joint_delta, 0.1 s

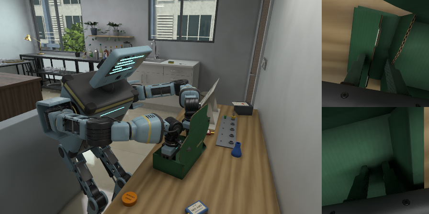R joints 132 7 -101 73 100 -83 60, 569 3 15, 1 0 -100, 9 -100 0, 25. L joints 136 39 -99 95 97 -92 60, 550 219 59, 0 8 -100, 8 -99 -8, 37. Torso joints 299. Base. Camera 992 -672 614, -55 76 -35, 80 59 2

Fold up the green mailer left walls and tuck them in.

R492497494497496505500501 L439577558518542608445499 B500500500
